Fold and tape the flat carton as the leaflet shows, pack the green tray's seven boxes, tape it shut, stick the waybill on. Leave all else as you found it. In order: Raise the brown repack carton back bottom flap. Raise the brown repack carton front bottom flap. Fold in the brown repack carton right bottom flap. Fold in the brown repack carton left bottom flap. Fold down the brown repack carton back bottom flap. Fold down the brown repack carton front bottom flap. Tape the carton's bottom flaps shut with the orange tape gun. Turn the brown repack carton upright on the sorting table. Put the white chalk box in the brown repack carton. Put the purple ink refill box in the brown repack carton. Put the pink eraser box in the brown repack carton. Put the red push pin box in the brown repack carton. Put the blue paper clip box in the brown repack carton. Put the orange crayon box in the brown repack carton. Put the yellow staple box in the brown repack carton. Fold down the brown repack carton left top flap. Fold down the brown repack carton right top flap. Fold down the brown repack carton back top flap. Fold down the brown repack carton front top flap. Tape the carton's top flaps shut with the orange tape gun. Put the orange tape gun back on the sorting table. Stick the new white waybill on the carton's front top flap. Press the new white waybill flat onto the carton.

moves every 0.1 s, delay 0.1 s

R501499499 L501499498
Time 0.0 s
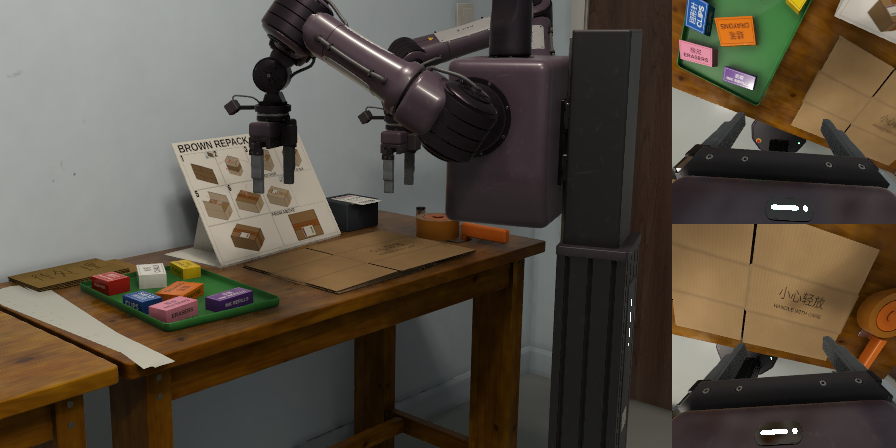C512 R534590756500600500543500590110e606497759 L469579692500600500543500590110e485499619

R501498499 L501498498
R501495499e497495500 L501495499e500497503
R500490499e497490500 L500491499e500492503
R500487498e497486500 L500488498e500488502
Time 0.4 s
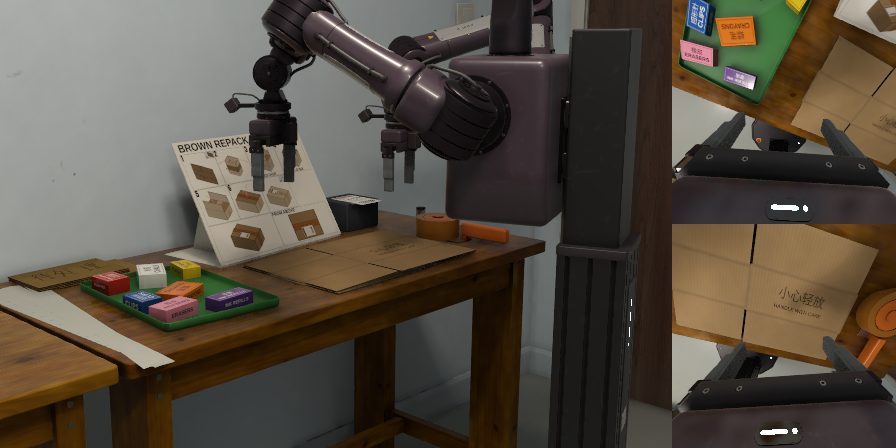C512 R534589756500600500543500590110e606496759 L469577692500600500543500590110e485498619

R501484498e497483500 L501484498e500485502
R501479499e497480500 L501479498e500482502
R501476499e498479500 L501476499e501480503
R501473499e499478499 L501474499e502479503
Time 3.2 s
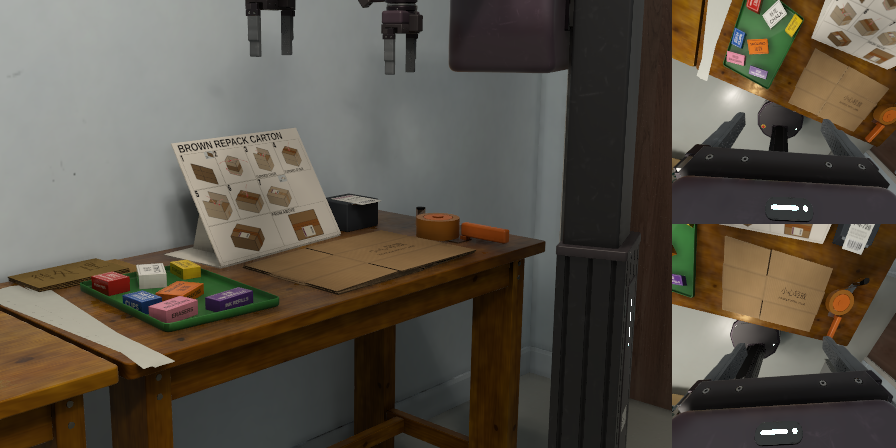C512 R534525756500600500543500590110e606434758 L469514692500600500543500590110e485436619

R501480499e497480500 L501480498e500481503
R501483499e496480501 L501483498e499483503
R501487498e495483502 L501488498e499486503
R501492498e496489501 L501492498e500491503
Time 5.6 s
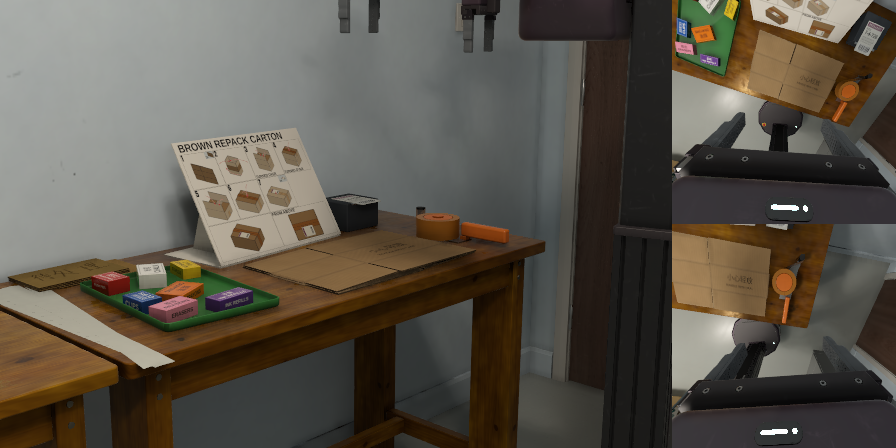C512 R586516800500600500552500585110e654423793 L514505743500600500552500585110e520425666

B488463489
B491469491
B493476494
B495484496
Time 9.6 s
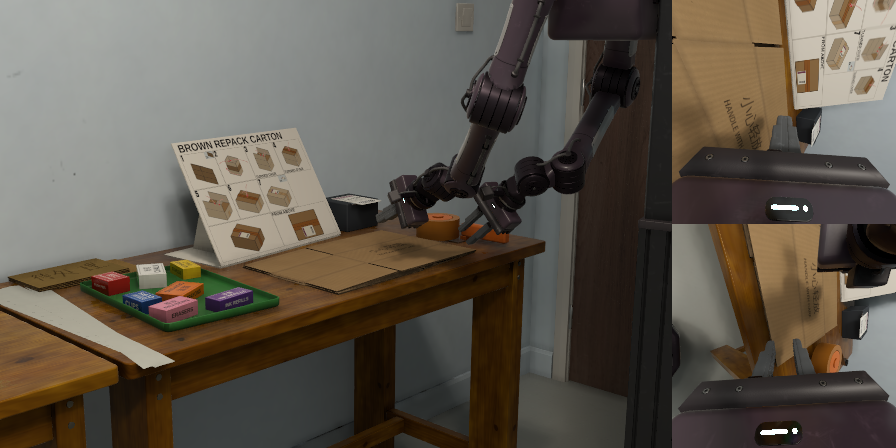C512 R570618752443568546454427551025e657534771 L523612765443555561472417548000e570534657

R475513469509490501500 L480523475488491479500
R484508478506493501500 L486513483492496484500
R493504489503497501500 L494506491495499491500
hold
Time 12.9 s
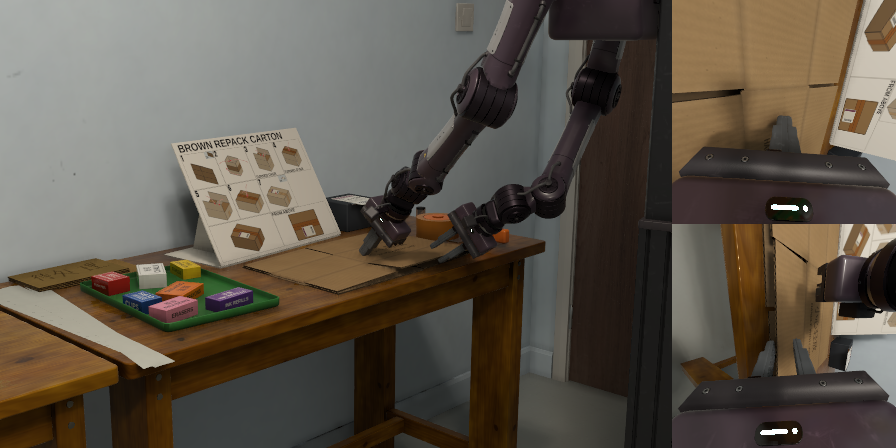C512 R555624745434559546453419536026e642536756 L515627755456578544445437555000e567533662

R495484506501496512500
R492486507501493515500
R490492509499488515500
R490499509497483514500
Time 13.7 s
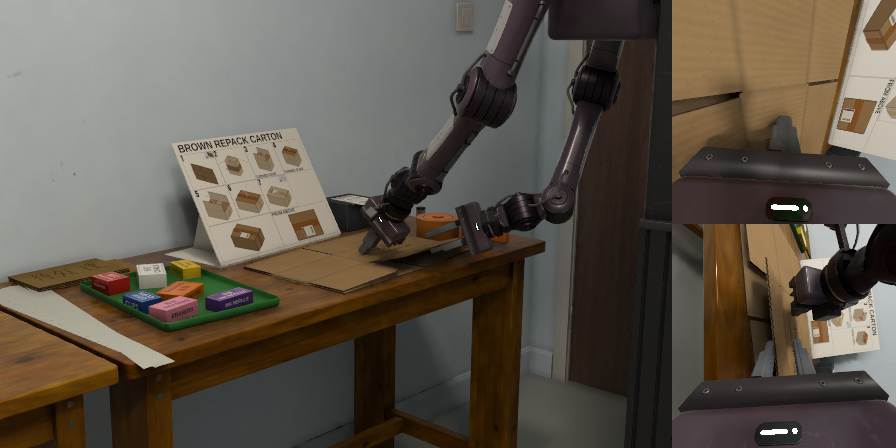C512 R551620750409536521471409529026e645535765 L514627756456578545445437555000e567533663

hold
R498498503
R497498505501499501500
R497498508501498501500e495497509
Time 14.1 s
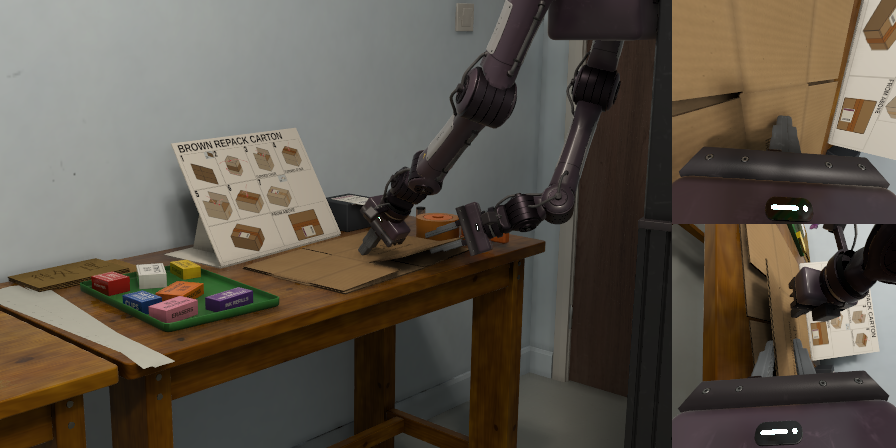C512 R551620750409535520471409529026e645535765 L514627756456577545445437555000e567533663

R497498509500497500500e496496512
R497498508500497500500e498496510 L502507494
R498498506
hold
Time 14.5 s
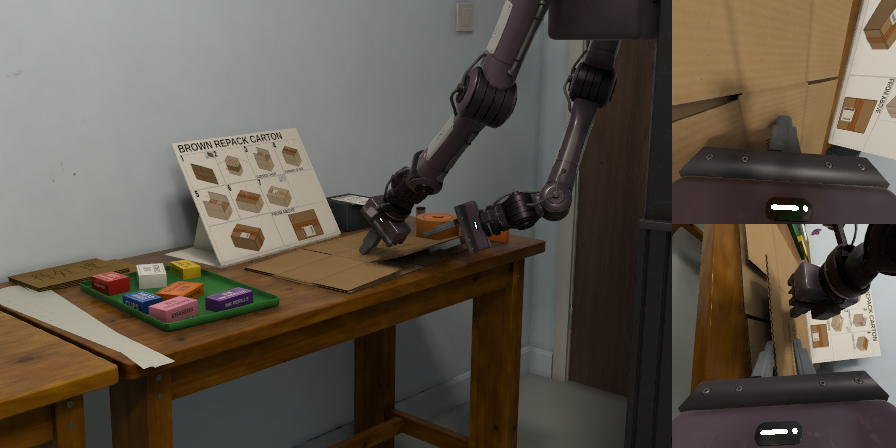C512 R550620753408536515469409528026e644533769 L515627756456578545445437555000e567532663

R498498502
hold
R498497502500500501500
hold
hold
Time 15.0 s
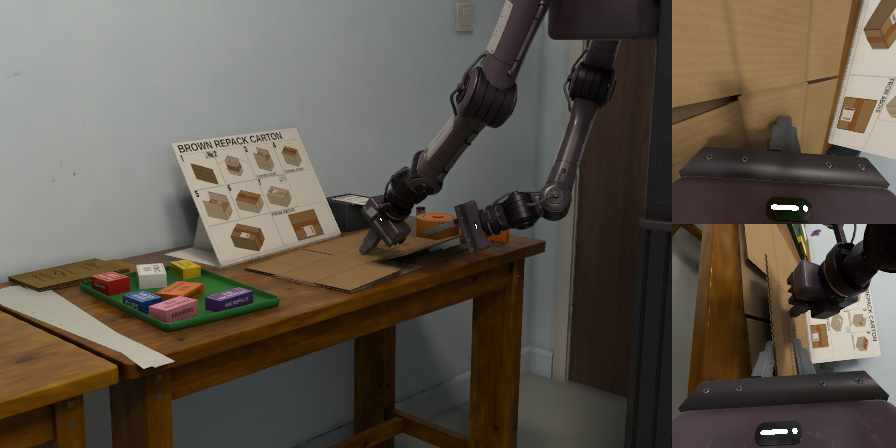C512 R550620753408535515469409527026e644533770 L515627757456577545445437555000e567532663

R499498501501500500474
hold
hold
R499498501500501501500
hold
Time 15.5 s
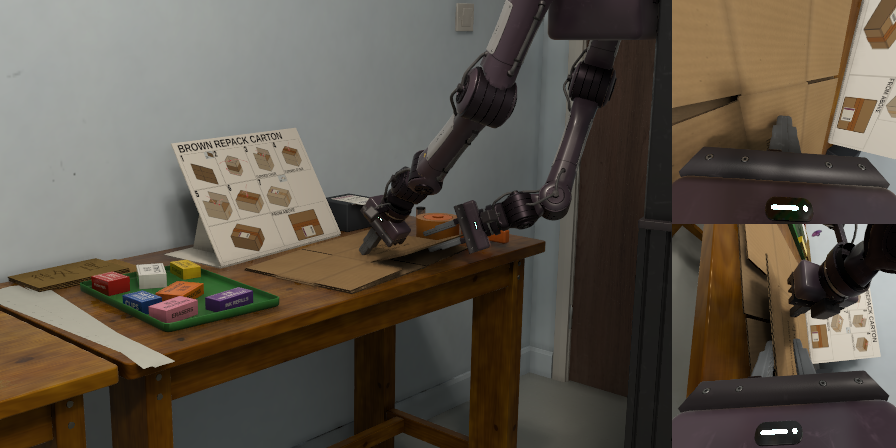C512 R550620753408536515469409527026e644533770 L515627757456578545445437555000e567532663

hold
hold
hold
hold
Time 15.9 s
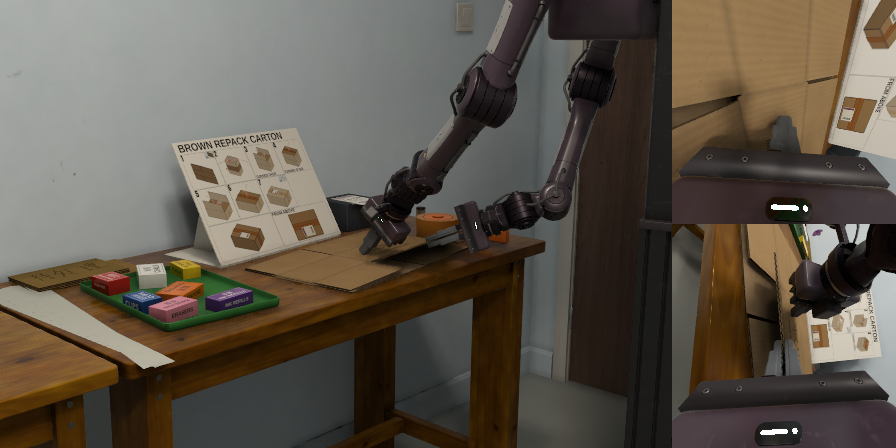C512 R550621753408536515469409527003e644533770 L515627757456577545445437555000e567533663

hold
L502501490498499500524
L502494485498497502500
L503484478499495505500e502503473
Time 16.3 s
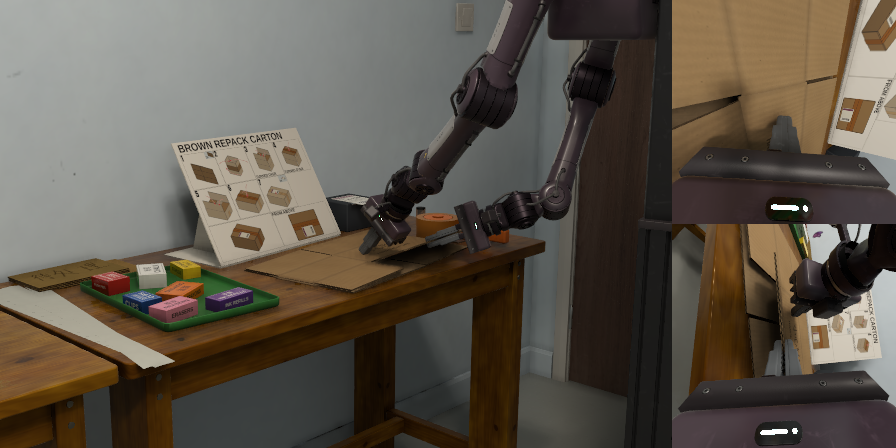C512 R550620753408535514469409526003e644533770 L515626754454577543445437554000e567533659

L504472475500494508500e501502465
L505467471501493510500e503500465
L505467468501492511500
L505468466501491512500
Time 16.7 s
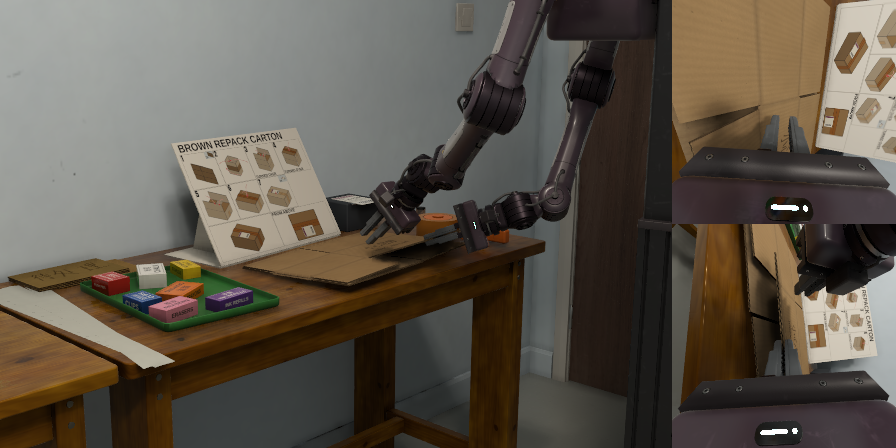C512 R549619753407534516471408526003e644534769 L516614743442571540448430549021e568534647

L505469465502491513500
R500497499 L505471464502490513500
R499492499499501499500 L505473463501490513500
R497482498498502499500 L506478463501490514500e507500491
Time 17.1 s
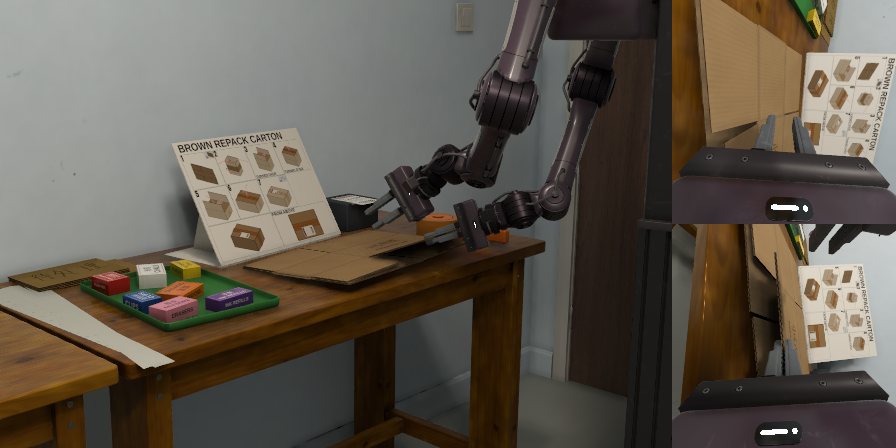C512 R549619753408534516470408527003e644533770 L518601728425558532456420540024e571533636

R495472497498503498500 L506484464501490514500
R491463497498503498500 L505489469501492512500
R489459497498504499500 L505493476501494509500
R487460499499504500500e496490517 L503496485501496506500e514503500
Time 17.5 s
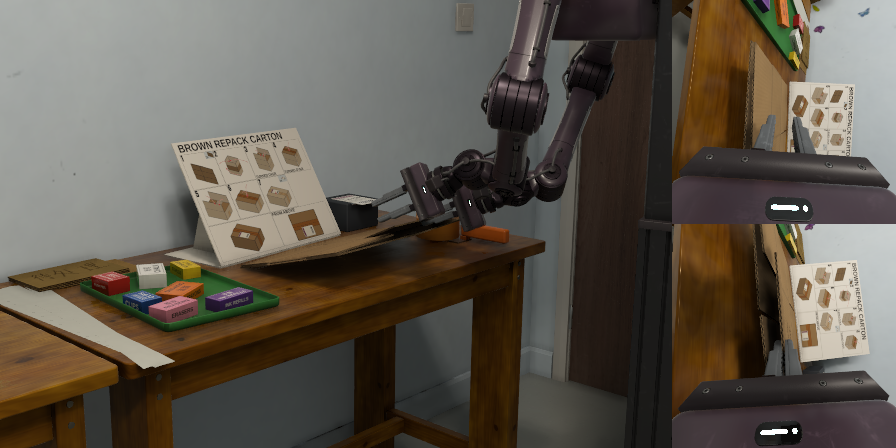C512 R546606752410538520469410530003e645530779 L520595713413543523466412534024e575533632

R486463501499503501500 L501498493500497503500e513503501
R489472501499503501500 L501499497e506501501
R493482501499502501500 L501499499
R497490500
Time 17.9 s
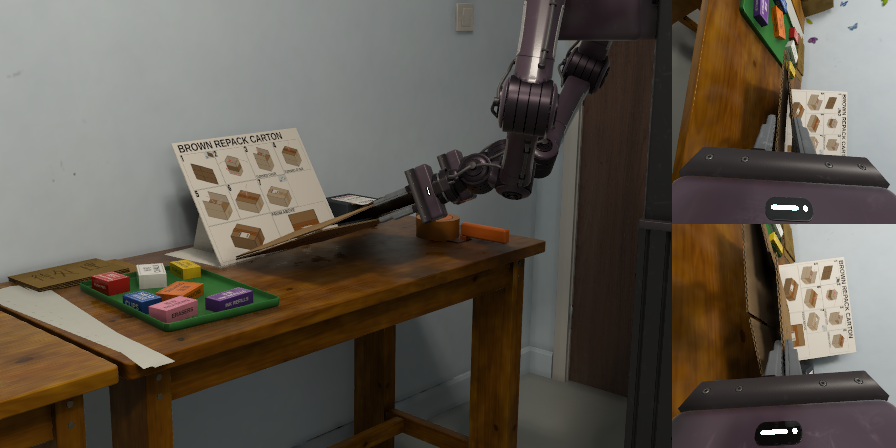C512 R541592752412540524469411534003e644526785 L520595711410540520468411533024e579534631

R500496500500500501500
hold
hold
L499501501502501502500
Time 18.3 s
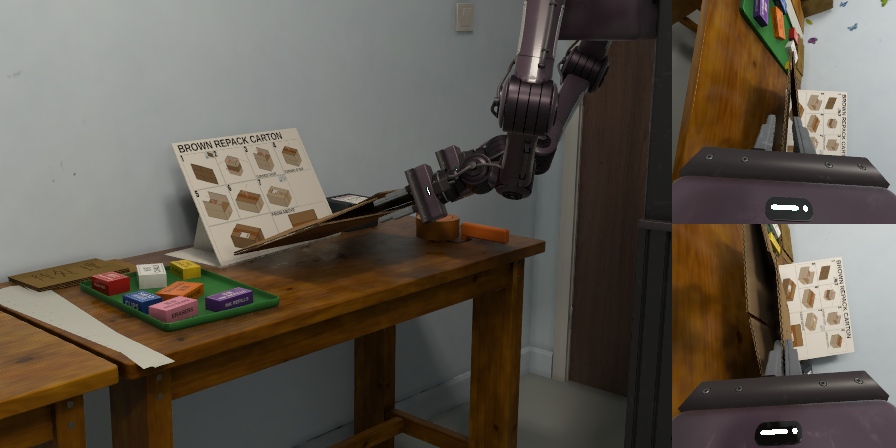C512 R540591753412540524469411534003e644526786 L520595711410539520468411533024e579534632

L496502504503501504500e506503506
L494504507504500505500e511505511
R501499499500500502500 L492506509504500504500
L490506510502500503500
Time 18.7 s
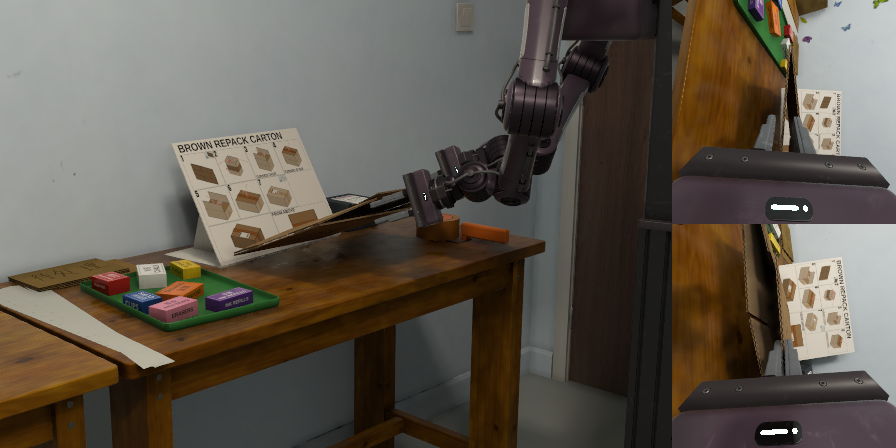C512 R540591753412540524469411534003e644526786 L518596713408533522474408528024e582535634

L489506511
L489506511
R500498500 L490505511
L493504509
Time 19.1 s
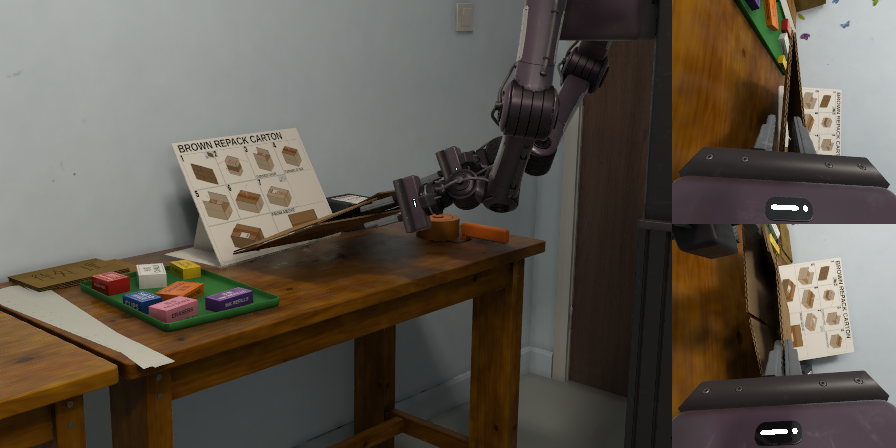C512 R540591753411539524470411534003e644526786 L513599718408531523475407528024e581536641

L495503505
L498501502
L500500500
hold
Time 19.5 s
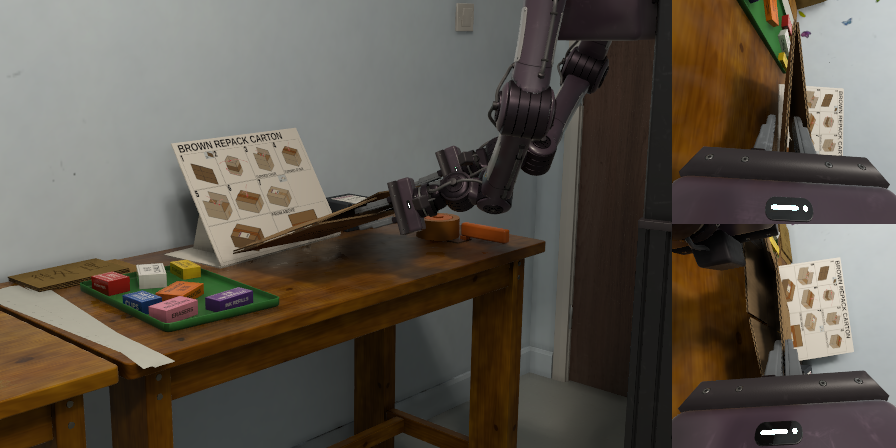C512 R540591753411539524470411534003e644526786 L511600720408531523475407528024e581537644

hold
L501499499501500500476
hold
hold
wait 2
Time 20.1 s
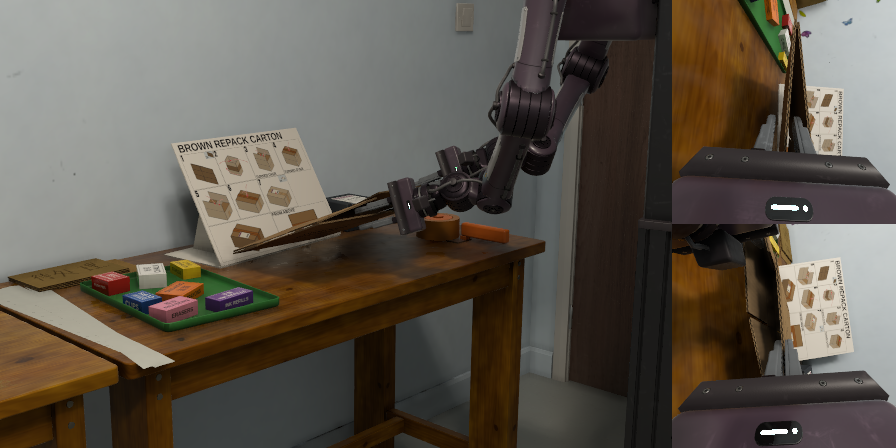C512 R540591753411539524470411534003e644526786 L511600720408531523475407527020e581537644

hold
hold
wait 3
R500494500499501502500 L501495500497501500500
R500487501497502502500 L502490500494502500500
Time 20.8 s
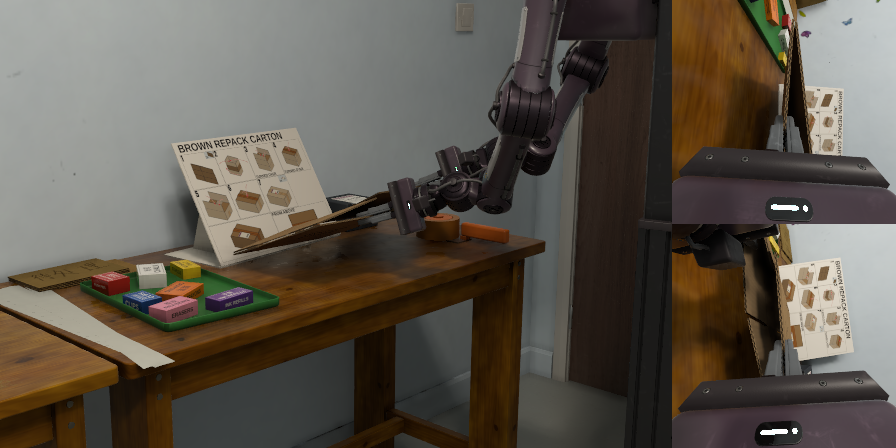C512 R540591753411539524470411534003e644526786 L511600720408531523475407527003e581537644

R498477502494504503500 L504484500490503500500
R496469504491505505500 L505477500486504500500
R495462506488507505500 L506470501484506501500e487494485
R494457507485509504500 L506465501483508501500e485493484
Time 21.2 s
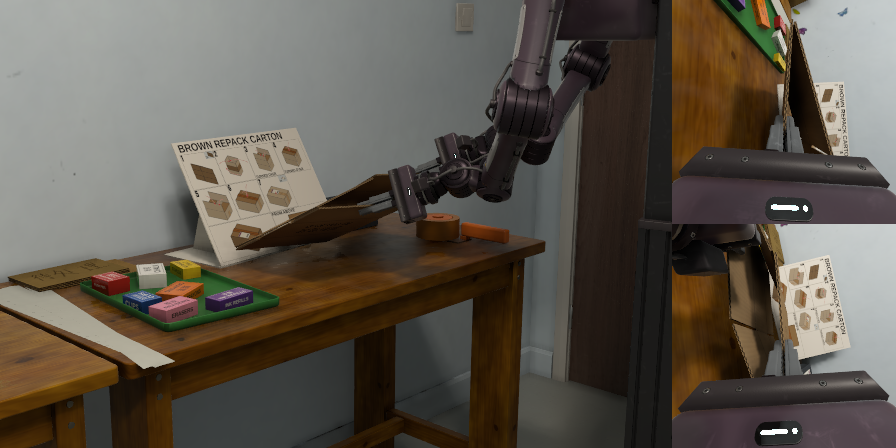C512 R539580754411538525476414546003e647523790 L512592720409536522477414545003e577535638

R493454508483510503500 L506463501483509502500e489494484
R492454508483510503500 L507462500483510502500e499496485
R492457508483511503500 L507463500483511502500e507497485
R493460508483512504500 L506465500483512502500e503496487
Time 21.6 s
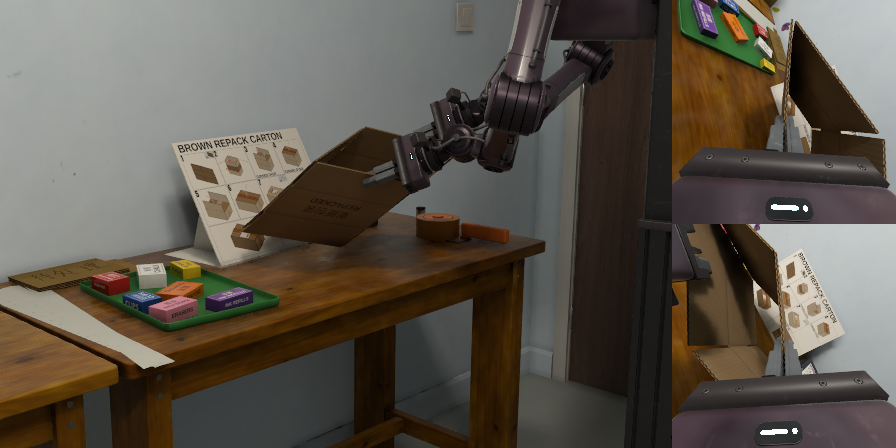C512 R537563757413542527485426566003e648520794 L514578721411540524485427566003e575533632

R493467508482513503500 L505469501483513502500
R493472509482514502500 L504472501483514501500
R493476509483515502500 L504474501483515501500
R493478509483515502500e489505492 L505476500483515501500
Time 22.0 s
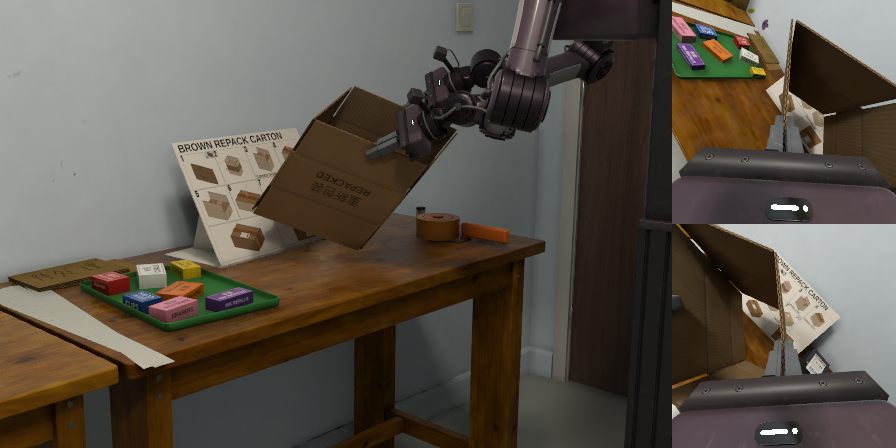C512 R534548761418548531501447585003e648520794 L516564721416545529501447585003e573530626

R493483509483515501500 L506480500483515500500
R493488509484516500500 L506484501484516498500
R493495509485517498500 L506488501485516497500
R492500509486517497500 L506492501485517496500
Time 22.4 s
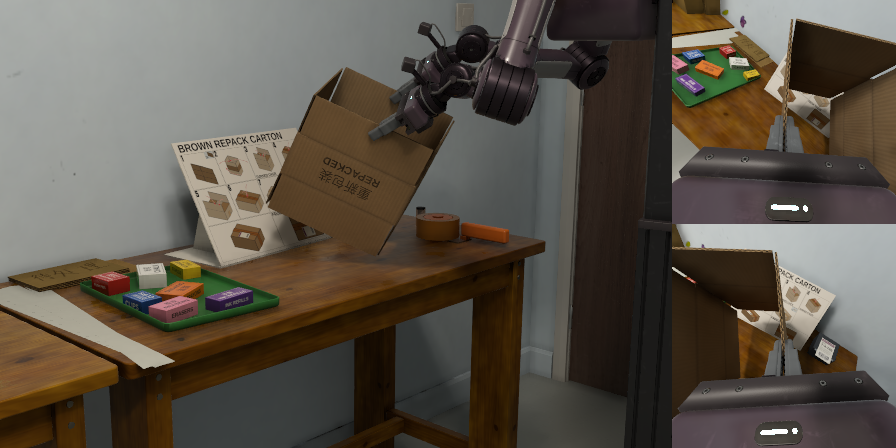C512 R530541766426557536522471593003e643524789 L518555721424554535522470593003e567526621

R492504509486517497500 L507495502486517495500
R491505509486517496500 L509496502486517495500
R490509509487517495500 L512499503487517494500e530507492
R489514509488516494500 L513502504488516493500e556525508
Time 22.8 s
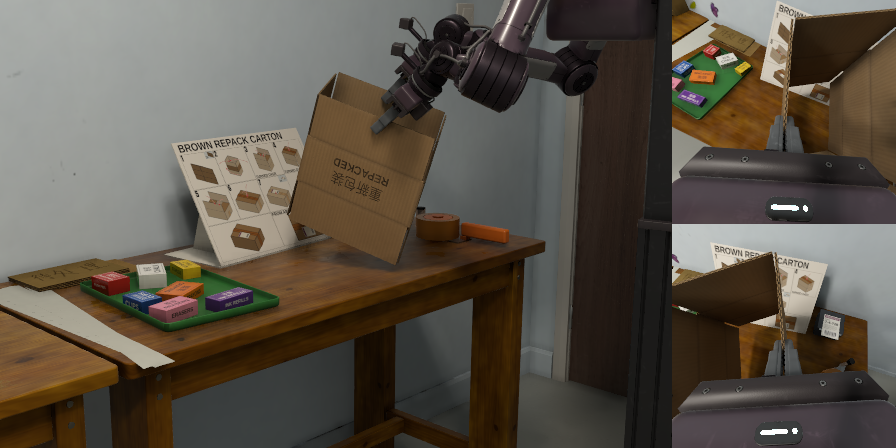C512 R526542770440571538544490589003e635527781 L520553722438568539544489589003e563520614

R490518509489514494500 L513507504489514493500e564532526
R491521508490512494500 L511509504490512493500e559529538
R494521507492509494500 L507510504492509493500e542520539
R499519506495507495500 L502509503494506494500e526513534
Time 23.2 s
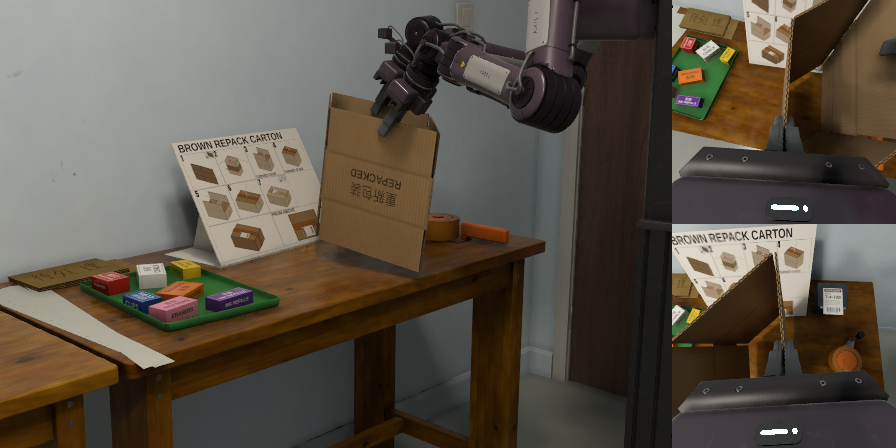C512 R521550773456583535562499579003e626528770 L524556723454580537562499579003e587531623

R505515503497505496500 L496509503496504496500e516510530
R511512501498503497500 L491507503497502497500
R520509498 L484505505498501498500
R526506495500501500500 L477503508
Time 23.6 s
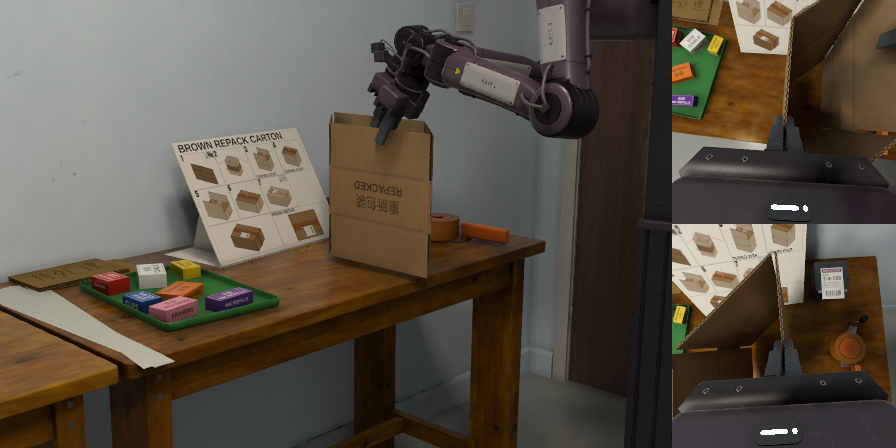C512 R522558775465588531567500574003e625529766 L522561724462586534567500574003e596536636

R527504491 L477503511
R525504488 L478503512
R520505488 L482503511
R515505491 L487504508
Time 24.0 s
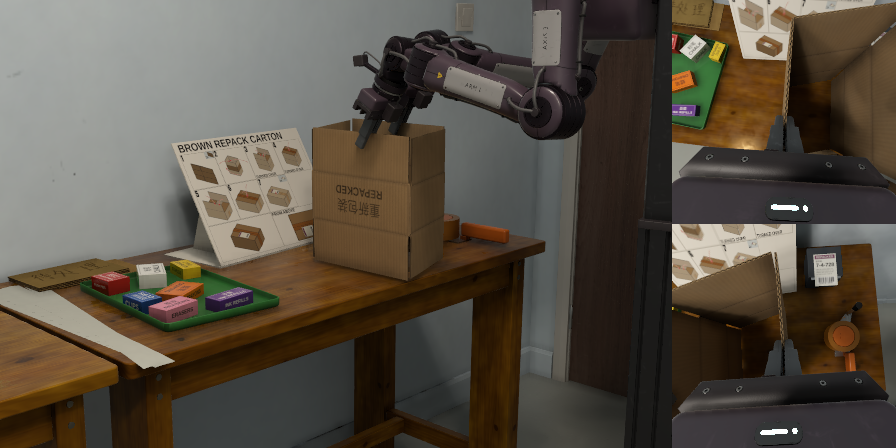C512 R533561772466589531568500574003e633530771 L511563728463587533567500574003e592538646

R509504494 L494504504
R504503498 L499502501
L500502500
hold
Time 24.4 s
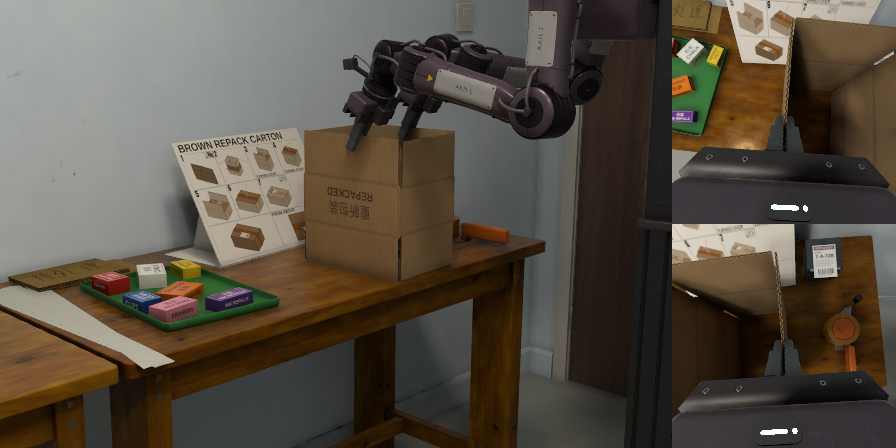C512 R537563769465589531567501574003e636531772 L508564731463587534567500574003e589538650

R500500500
hold
R500499500 L500500500500500500500
hold
hold
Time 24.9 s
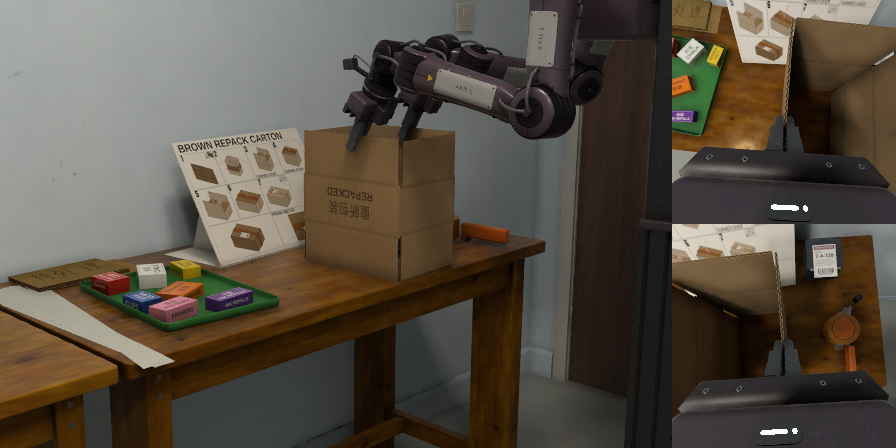C512 R537563769465589531567500574003e636531772 L507564731463587534567500574003e589538650

hold
hold
L501499500
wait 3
R501499499500500500517 L501499499500500500517
hold
hold
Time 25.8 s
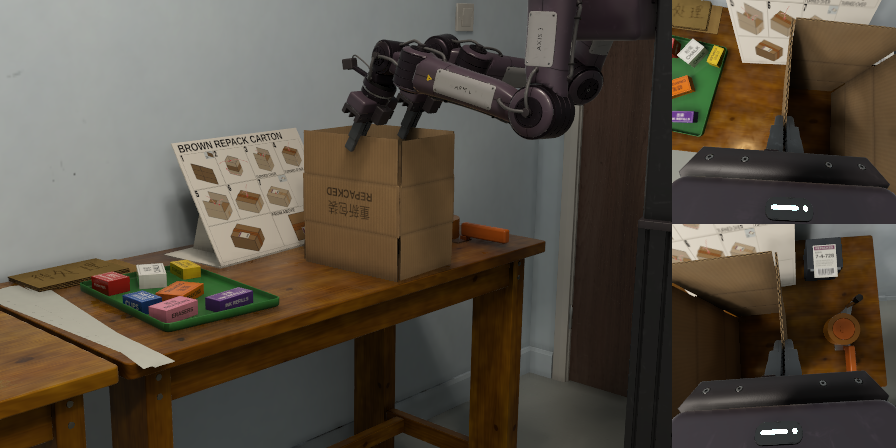C512 R537563769465589531567501574003e636531772 L507564731463587534567500574003e589538650

hold
hold
hold
hold
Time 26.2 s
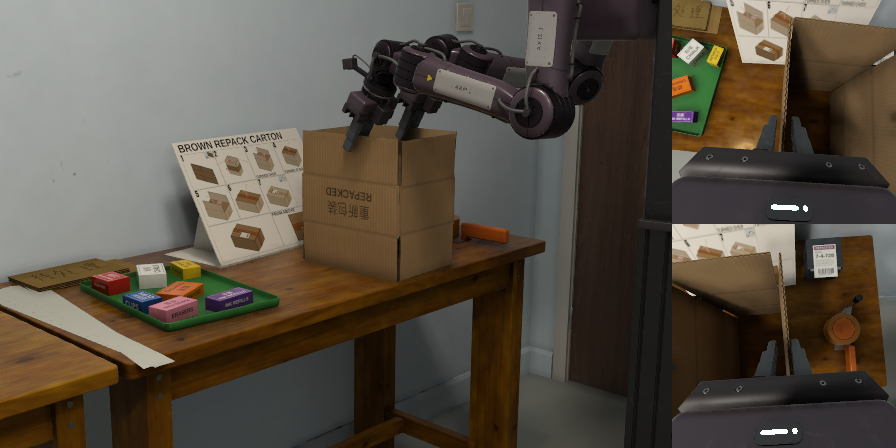C512 R537563769465589531567500574020e636531772 L507564731463587534567500574020e589538650

hold
R501494500 L501495500500500500540
R501488500 L501489500500500501540
R501481499501499501500 L497481502502499503540
R500475495501498502500 L491476504504498505540
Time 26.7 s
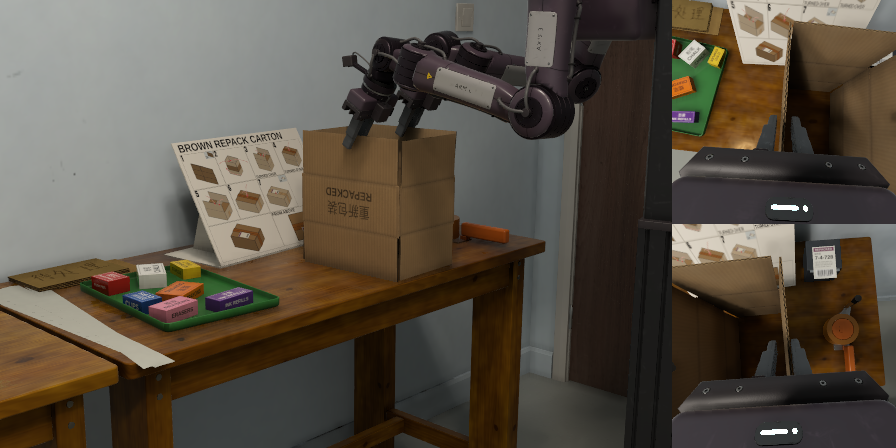C512 R537560769466589531567500574020e635530774 L507562731463587534567500574020e589538650

R498475487502495506500 L479476506506497511540
R496479479503492511500 L467478508506496518540
R496484471503489514500 L463477505502497524540e438481456
R498487465504486514500 L465475500496499526536e427468460
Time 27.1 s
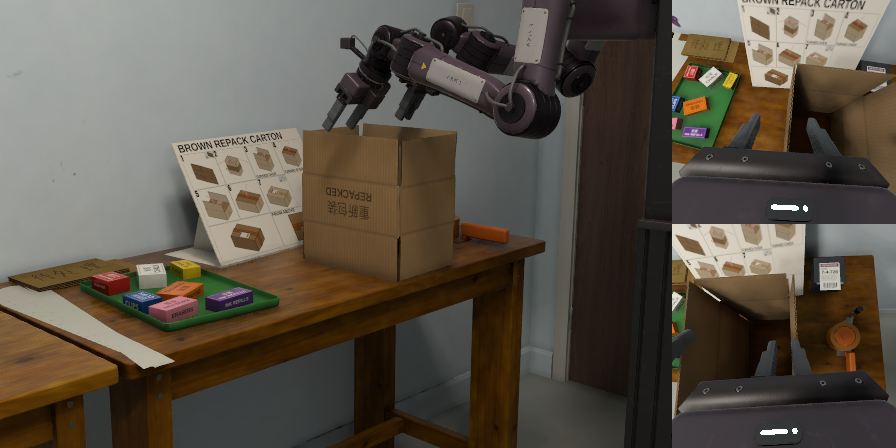C512 R536551764455584531562504579020e634527780 L498552734448576538563505577074e579536643

R502489465504486513500 L475471495487502525500e425457472
R506491466503487511500 L485467493479505523500
R510493468501488507500 L496470494474509517500
R514495470501488504500 L504474496471511512500
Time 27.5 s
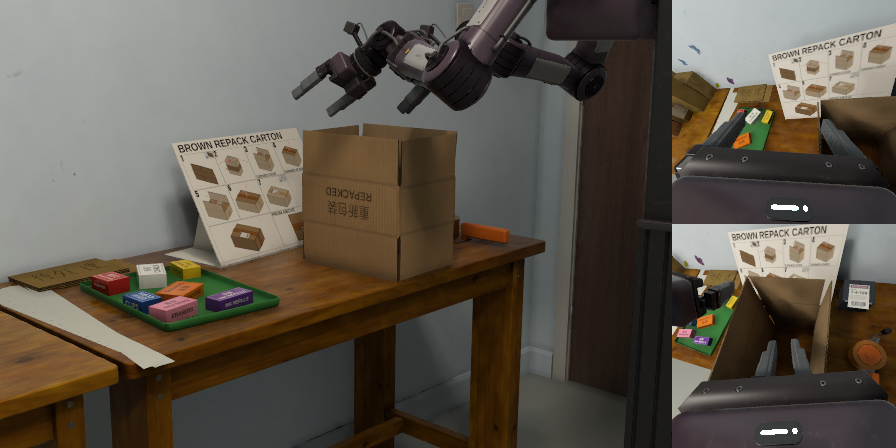C512 R536546749434572524543509590020e640529779 L486540733423557529558541571110e546518631

R516497471501489502500 L510480501470513508500
R516498472500491501500 L511485505470515505500
R517501472499492499500 L512492509470517501500
R518503473499492497500 L511498512471518498500
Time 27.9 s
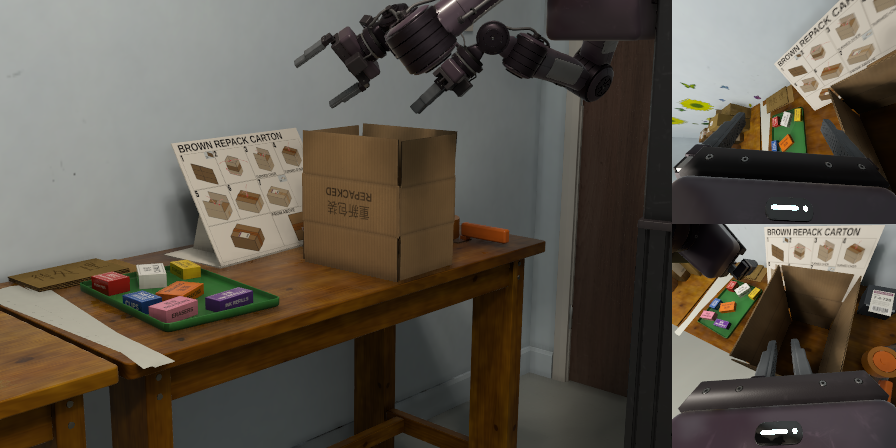C512 R541545736429569513527510596020e644530779 L488531732420557519560574532110e535507633

R518507474499492496500 L511506515472520495500
R516509474499493495500 L510513518473520493500
R514513474499494494500 L509522521475520489500
R511516476499494494500 L507529523478520486500
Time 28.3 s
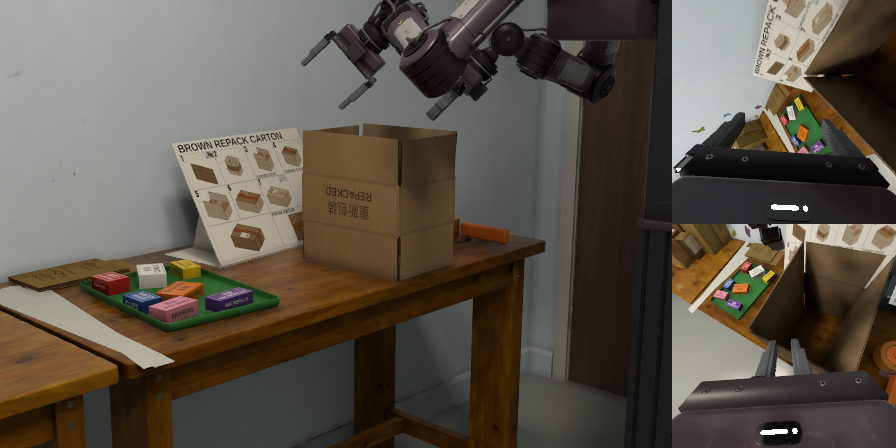C512 R548548724432573504516510598020e645530777 L492533739429569514566572479110e542518644

R507520479500493494500 L505538525482519483500
R501521482502492495500 L504544525485516480500
R494521487504491498500 L503548524490513480500
R490519493506491500500 L500546522495509482500
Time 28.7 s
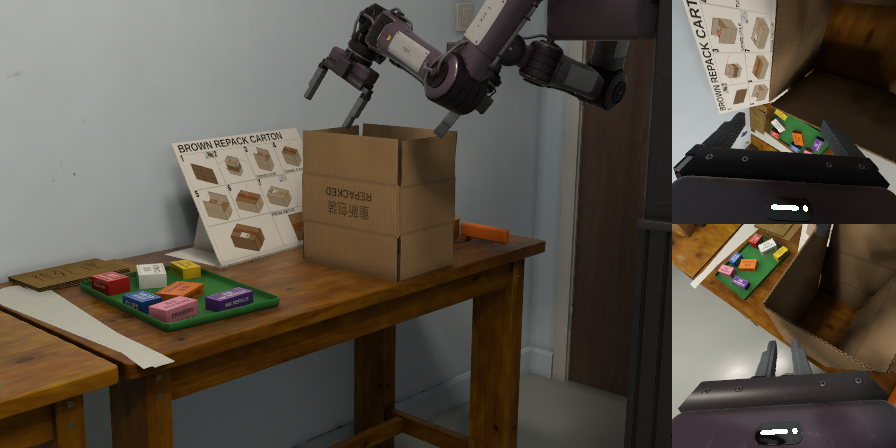C512 R550557715439579498507508599020e650535768 L494550750453588508570542442110e555526666

R491514496506493501500 L499535516497505486500
R493508499504495501500 L500521509499503491500
R497503499 L500509504
hold
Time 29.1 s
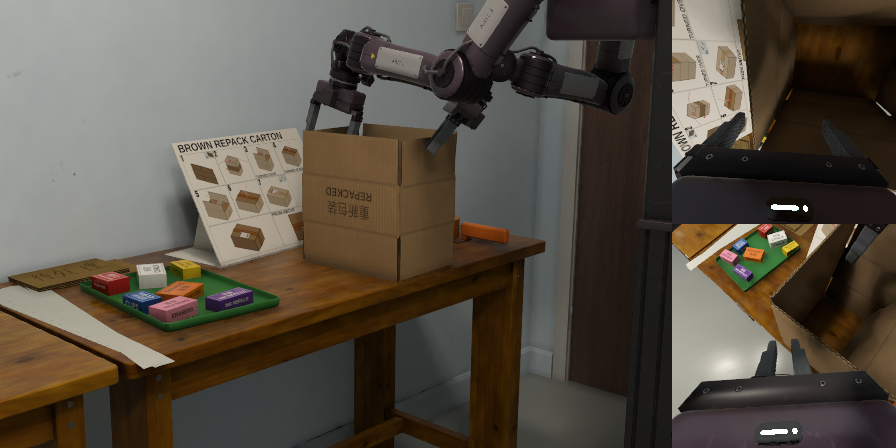C512 R546564713439579497496500600020e652536763 L494566757475597506570522432110e558524680

hold
L500499499500500500500
hold
hold
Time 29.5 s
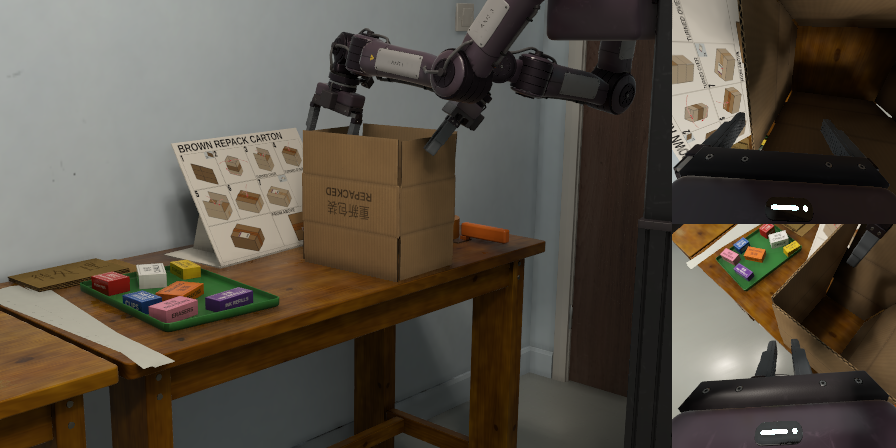C512 R546564713439579497495500600020e652536762 L494567757475597506570522432110e558524680

R497500503500500501480 L504498497
R493500506 L508498493
R489500511500501501500 L513498488500499499500
R484501515500502502500 L516499485499499499500
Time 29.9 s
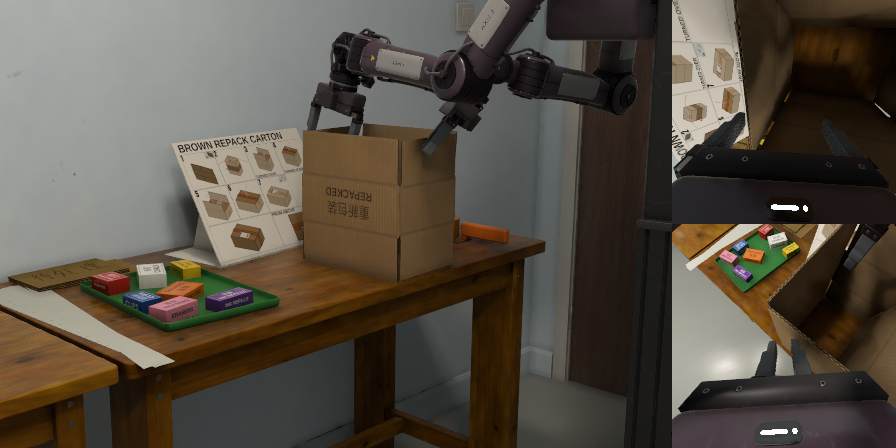C512 R544564715438579497495500600020e653537761 L495567756476597506570522432110e559525679

R481504517500502502500 L517500485
R481508518500503502500 L517500485499500499500
R482514517500503503500 L516502486498500498500
R484519514501503504500 L516505487498499498500
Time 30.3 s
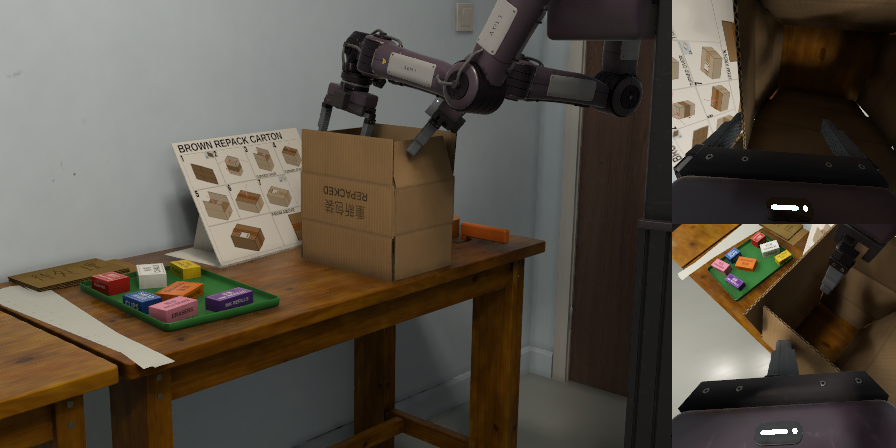C512 R536566722436577499498500600000e653537756 L502566750477597505571521433110e564529673

R489523510501504504500 L517508486498499498500
R494525506500505503500 L517512485497500497500
R499523501500505503500 L516517485497500496500
R502519499500504504500 L515521486497499496500
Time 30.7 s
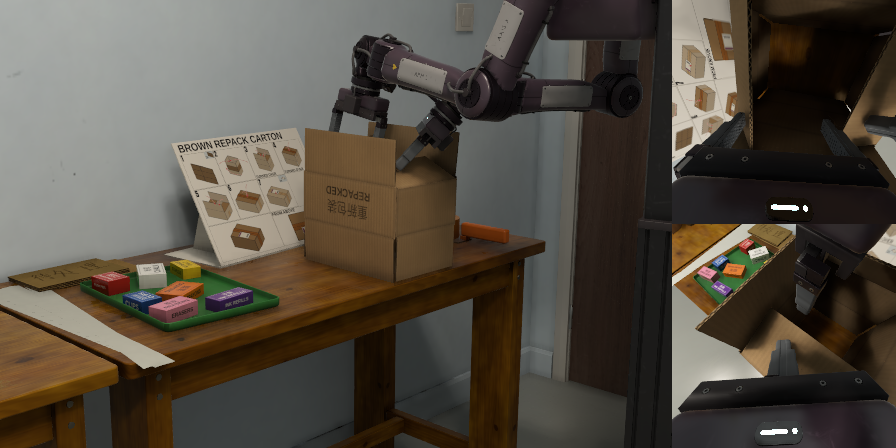C512 R531575727432573503504500600000e653538754 L508570745479598503572517433110e569532669

R505513498500504504500 L513524489497499497500
R506508496500504503500 L510525492497500498500
R505505496500503502500 L506521495498500498500
R503502498501502501500 L504514497498500498500
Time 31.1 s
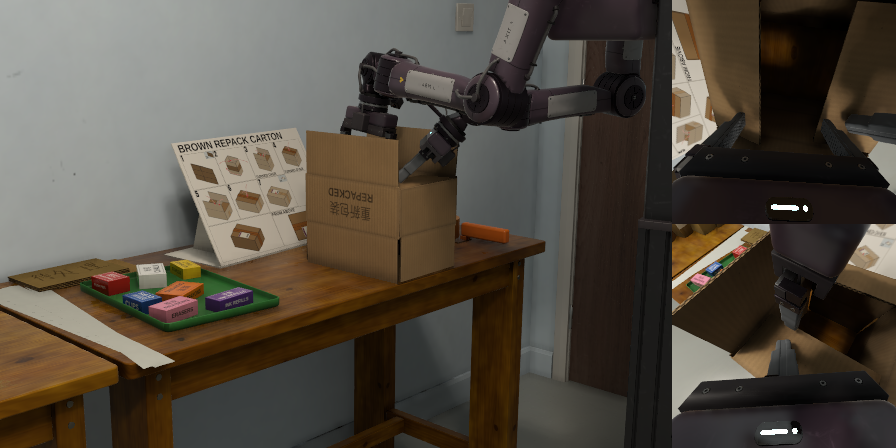C512 R532581726428569508511500599000e654538753 L514580740483599499573512433110e572534665

L502508498
R501500499 L502504498
hold
hold
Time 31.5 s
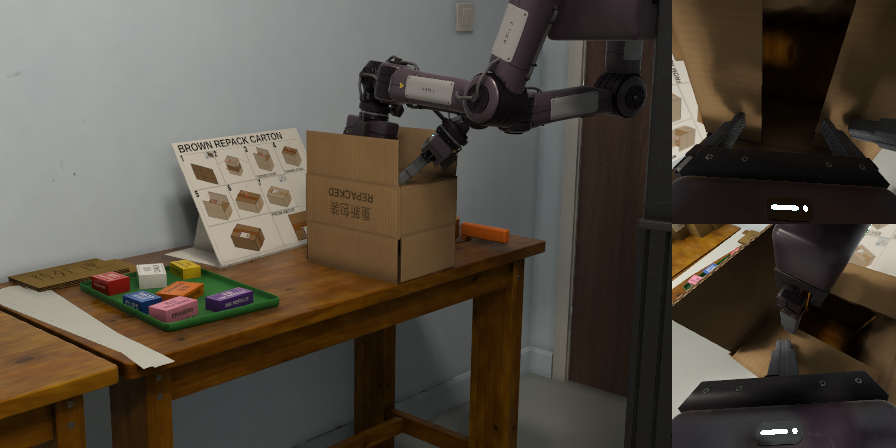C512 R532581726427568509512500599000e654538753 L514582740484599498573511433110e572534665

hold
hold
R501499499
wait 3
R506492497502497500500e500499508
R513484494506493500500
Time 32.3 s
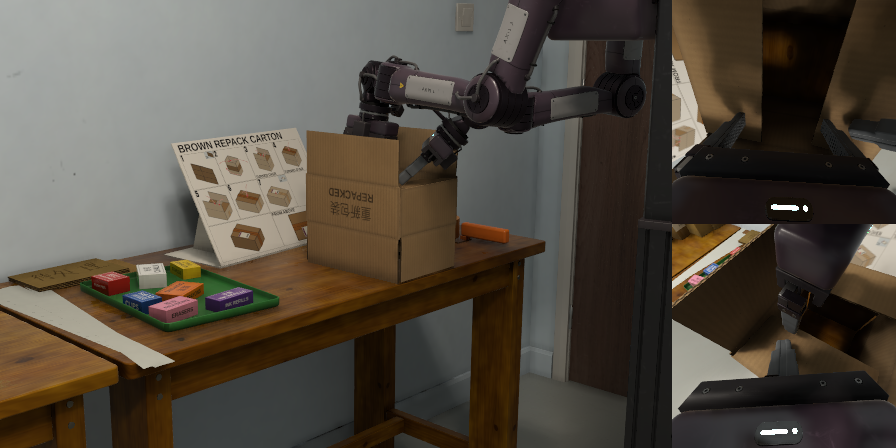C512 R532581725428568509512499599000e654538753 L514582740484599498573511433110e572534665

R520472494508486501500
R524462494508479503500
R520459500505476506500
R513461506501475508500e526486539
